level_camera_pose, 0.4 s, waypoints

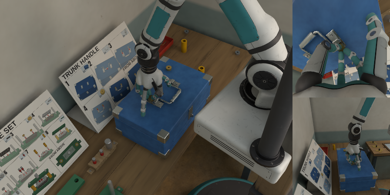R -37 1031 913, 0 100 0, -81 0 58, 10, tips 0 -12 144, 90 -29 145, 9 10 145, -8 11 144, -89 -29 145. Base. Camera 1213, -4 75 66, 100 5 0
R491758478500600500419500558010t500500500i500500500m500500500r500500500l500500500 B500500500

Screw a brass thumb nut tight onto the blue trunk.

R491758478500600500488500599000t500506497i501499499m494495497r503496497l499499500
